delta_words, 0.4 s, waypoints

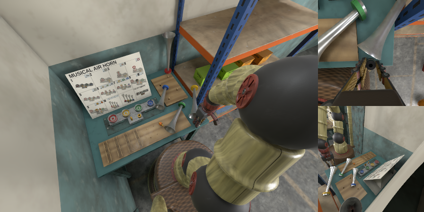R 245 743 325, 0 100 0, 89 0 45, 30. Camera 775, 0 86 51, 100 0 0

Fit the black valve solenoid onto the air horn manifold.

R right 1 up 16 tipaway 0 close 6
